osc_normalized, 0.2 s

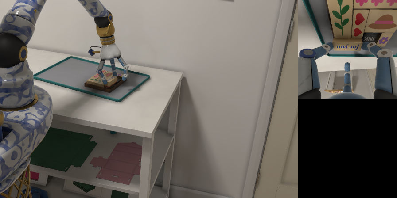R 520 -205 842, -5 -24 -97, 76 -64 12, 74, tips 0 -47 146, 40 24 147, -36 21 146. Base. Camera -1056 -677 1562, 88 18 -44, 23 -97 7

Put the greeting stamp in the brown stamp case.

[0.007, -0.002, -0.025, 0.000, 0.000, 0.000, 0.17, 0.000, 0.000, 0.000, 0.000, 0.000, 0.000, 0.000, 0.000, 0.000, 0.000, 0.000, 0.000]
